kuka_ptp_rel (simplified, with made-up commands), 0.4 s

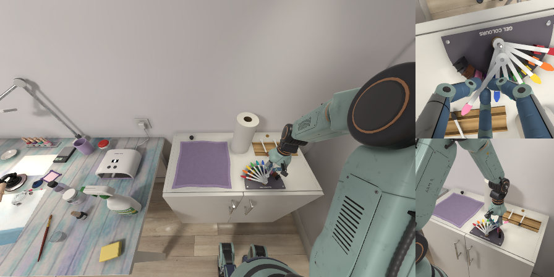R joints 11 24 115 3 31 -68, 413 -86 68, 1 0 -100, 58 81 0, 9, tips 0 -14 147, 10 7 146, -9 6 147. Torso joints 253. Base. Camera 51 215 697, 65 4 -76, 6 -100 0

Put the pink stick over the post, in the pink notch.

PTP_REL {A1 0.01, A2 -0.29, A3 0.58, A4 0.02, A5 -0.32, A6 -0.32}
GRIP(0.0)
SET_index({index_x 0.1, index_y -1.0, index_z -0.3})
